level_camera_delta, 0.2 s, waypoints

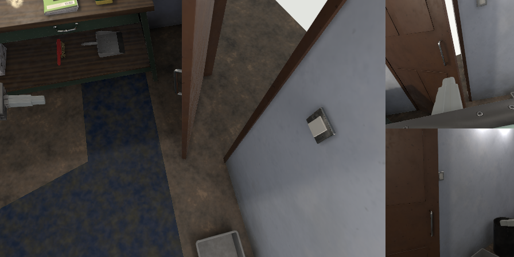R -480 717 378, 90 35 26, 28 0 -96, 0. Base. Camera 1916, 4 93 37, 100 -4 0

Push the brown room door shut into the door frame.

R500499501500500500501 B516504497
